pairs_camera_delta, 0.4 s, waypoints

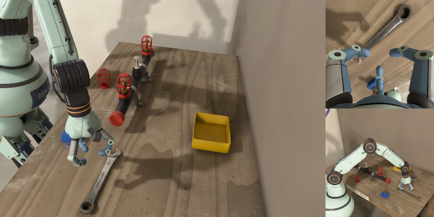R -208 139 831, 6 87 49, -99 12 -8, 48, tips 0 -32 133, 28 16 133, -28 16 133. Base. Camera 1471, 7 -83 -55

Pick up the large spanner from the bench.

position x=+16 y=+60 z=-24 rotation rx=+4.2 ry=+13.1 rz=+10.2 grip=+1 thumb thumb_x=+0 thumb_y=+0 thumb_z=+0 index index_x=+0 index_y=+0 index_z=-1 middle middle_x=+0 middle_y=+0 middle_z=+0 | base forward=+0 left=+0 turn_left=+0.0
